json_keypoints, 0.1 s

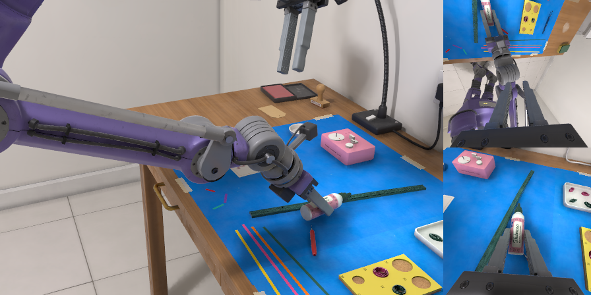R 543 469 783, 37 55 -75, 82 -57 -1, 29. L 484 406 1076, 4 -59 -80, 81 -45 37, 24. Camera 670 -362 1339, -33 82 -47, 93 37 0
{"right": {"points": [497.9, 403.4, 872.9, 522.7, 483.1, 783.2, 562.9, 455.3, 783.0]}, "left": {"points": [479.4, 477.0, 1172.4, 501.5, 395.9, 1084.0, 465.9, 415.9, 1067.7]}}

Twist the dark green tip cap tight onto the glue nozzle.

{"right": {"points": [497.9, 403.8, 862.2, 524.6, 481.7, 772.2, 560.9, 456.7, 772.1]}, "left": {"points": [479.3, 476.9, 1172.4, 501.4, 395.8, 1084.1, 465.9, 415.7, 1067.8]}}
